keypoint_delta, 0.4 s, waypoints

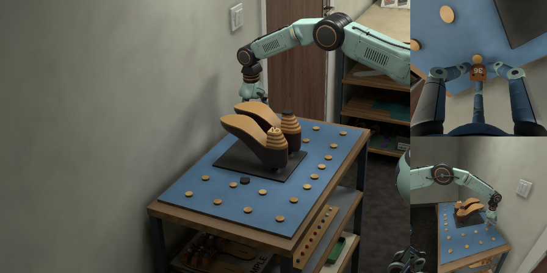R 110 925 1887, 0 100 1, -100 0 3, 31, tips 0 -24 146, 19 11 146, -21 12 146. Base. Camera 1001, -3 47 88, 100 7 0

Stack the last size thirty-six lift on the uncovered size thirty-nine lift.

R508389453484499500515499498t500509497i489493495m512494495 B500500501
